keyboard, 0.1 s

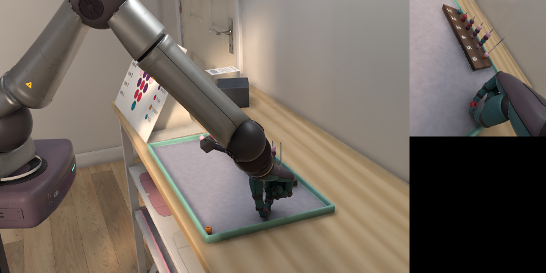R 101 576 955, -1 100 0, 55 0 84, 3, tips 15 33 124, 16 58 126, 6 44 71, -9 41 63, -21 39 57. Camera 598, -2 39 92, 100 5 0

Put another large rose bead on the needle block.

> d2 r12 w6 x3 little 0 1 -2
